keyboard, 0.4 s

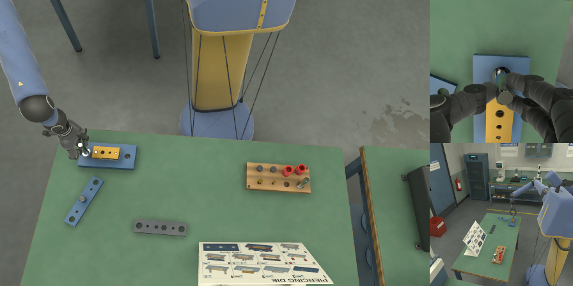R -459 1208 497, 0 100 6, 4 -5 100, 8, tips 0 -16 175, 15 14 177, -15 16 178. Base. Camera 1323, 7 91 40, 100 -7 0

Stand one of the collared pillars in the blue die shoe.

> d1 f9 s1 x8
